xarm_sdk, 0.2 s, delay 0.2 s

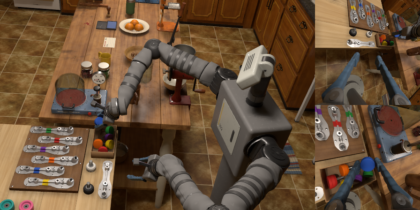R 592 -375 54, 31 -51 -80, -28 -85 44, 46. L 485 10 122, 40 -59 -70, -45 -80 40, 53. Camera 712 994 1346, -22 -73 -65, -97 21 9
right.set_servo_cartesian([591.9, -375.5, 54.0, 151.5, -24.0, -5.9])
right.set_gripper_position(316)
left.set_servo_cartesian([484.9, 9.8, 121.9, 150.1, -35.9, -10.9])
left.set_gripper_position(366)

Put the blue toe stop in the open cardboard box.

right.set_servo_cartesian([584.6, -386.3, 53.9, 150.6, -24.3, -7.4])
right.set_gripper_position(250)
left.set_servo_cartesian([485.0, 9.9, 122.0, 150.1, -35.8, -10.9])
